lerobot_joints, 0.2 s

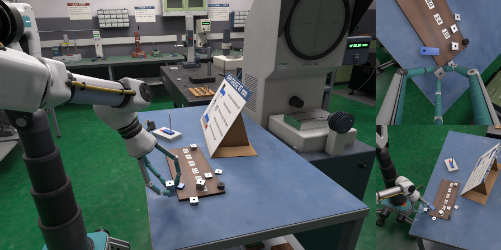R joints 75 72 -103 122 -133 57 -57, 453 -284 57, 42 1 -91, 48 -85 21, 24, tips 0 -17 199, 15 9 199, -18 11 199. Torso joints 486. Base. Camera 422 -883 498, 14 91 -38, 99 -17 -3
{"j1.pos": 75.4, "j2.pos": 71.9, "j3.pos": -103.0, "j4.pos": 121.7, "j5.pos": -132.9, "j6.pos": 56.7, "j7.pos": -56.9, "grip.pos": 14, "thumb_x.pos": 0.0, "thumb_y.pos": -17.3, "thumb_z.pos": 199.4, "index_x.pos": 15.3, "index_y.pos": 9.3, "index_z.pos": 199.1, "middle_x.pos": -17.7, "middle_y.pos": 10.5, "middle_z.pos": 199.1, "t1.pos": 485.6, "forward.pos": 0.0, "left.pos": 0.0, "turn_left.pos": 0.0}

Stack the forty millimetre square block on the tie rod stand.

{"j1.pos": 80.3, "j2.pos": 72.5, "j3.pos": -99.3, "j4.pos": 126.0, "j5.pos": -126.0, "j6.pos": 63.3, "j7.pos": -59.8, "grip.pos": 6, "thumb_x.pos": 0.0, "thumb_y.pos": -9.9, "thumb_z.pos": 197.4, "index_x.pos": 10.6, "index_y.pos": 6.1, "index_z.pos": 197.2, "middle_x.pos": -8.7, "middle_y.pos": 4.0, "middle_z.pos": 196.1, "t1.pos": 485.7, "forward.pos": 0.1, "left.pos": 0.1, "turn_left.pos": 0.0}
